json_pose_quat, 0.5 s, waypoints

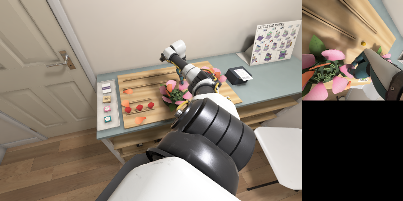R 231 -670 95, -61 39 -69, 26 -72 -65, 0, tips 18 38 124, 17 51 125, 6 45 63, -10 43 56, -22 42 51. Base. Head -53 53. Camera 36 -67 691, 36 -48 -80, -80 -60 0
{"arm": {"position": [0.231, -0.670, 0.095], "rotation": [0.293, -0.887, -0.235, 0.267], "gripper": 0.000, "thumb": [0.018, 0.038, 0.124], "index": [0.017, 0.051, 0.125], "middle": [0.006, 0.045, 0.063], "ring": [-0.010, 0.043, 0.056], "little": [-0.022, 0.042, 0.051]}, "base": [0.000, 0.000, 0.000], "head": [-0.926, 0.919]}

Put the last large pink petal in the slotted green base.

{"arm": {"position": [0.231, -0.670, 0.086], "rotation": [0.294, -0.887, -0.235, 0.267], "thumb": [0.019, 0.045, 0.122], "index": [0.018, 0.044, 0.122], "little": [-0.021, 0.042, 0.051]}}
